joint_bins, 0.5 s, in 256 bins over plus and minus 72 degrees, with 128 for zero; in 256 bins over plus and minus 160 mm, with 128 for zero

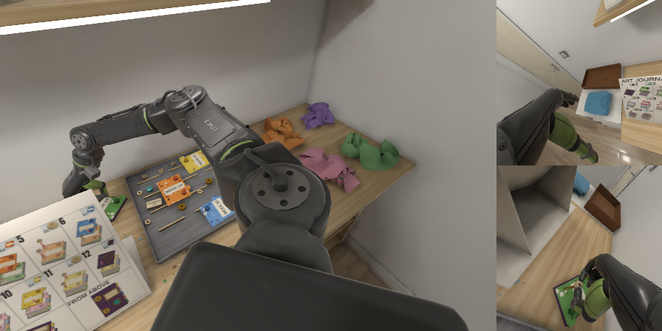R joints 83 49 -103 62 115 -48 -43, 585 -335 78, -9 -10 -99, 69 71 -13, 5, tips 18 32 106, 18 60 108, 7 44 67, -10 41 60, -22 40 54. L joints 126 43 -82 87 89 -98 44, 498 222 524, 0 0 -100, -100 0 0, 96, tips 15 12 123, 21 -106 124, 4 -106 125, -13 -107 122, -28 -104 102. Torso joints 448. Base. Head -75 45. Camera 45 -79 620, 18 -69 -70, -97 -26 0

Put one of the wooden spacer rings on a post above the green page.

126 127 129 126 128 129 127 0 128 128 128 128 128 128 128 128 128 128 128 128 128 128 128 128 128 128 128 128 128 128 255 128 128 128 128 128 128 128 128 128 128 128 128 128 128 128 128 128 128 128 128 128
